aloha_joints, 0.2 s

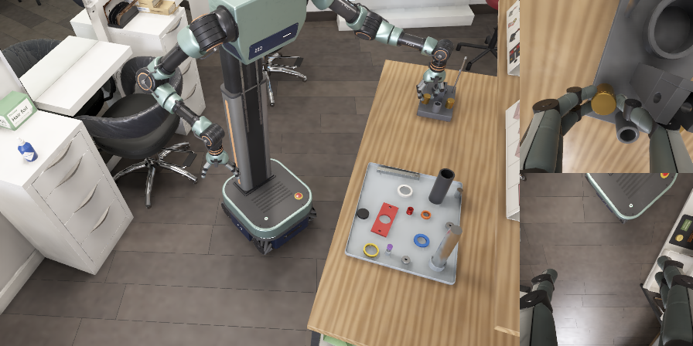R joints -49 31 119 22 -68 -34, 159 -338 817, 0 0 -100, 64 77 0, 126, tips 0 -75 146, 12 74 147, -12 74 147. L joints 21 43 58 -141 87 26, 467 588 912, -1 0 -100, 68 73 -1, 23, tips 0 19 145, 12 -20 146, -12 -22 146. Torso joints 850. Base. Camera 1176 -820 2129, -53 36 -77, 62 79 -6
[0.371, 0.745, 1.005, -2.462, 1.519, 0.447, 0.18, 0.000, 0.019, 0.145, 0.012, -0.020, 0.146, -0.012, -0.022, 0.146, -0.848, 0.549, 2.082, 0.380, -1.183, -0.594, 1.00, 0.000, -0.075, 0.146, 0.012, 0.074, 0.147, -0.012, 0.074, 0.147, 0.850, 0.000, 0.000, 0.000]

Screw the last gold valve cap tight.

[0.367, 0.747, 1.011, -2.455, 1.513, 0.241, 0.06, 0.000, 0.000, 0.137, 0.012, -0.005, 0.141, -0.012, -0.005, 0.140, -0.847, 0.549, 2.081, 0.381, -1.183, -0.595, 1.00, 0.000, -0.075, 0.146, 0.012, 0.074, 0.147, -0.012, 0.074, 0.147, 0.850, 0.000, 0.000, 0.000]
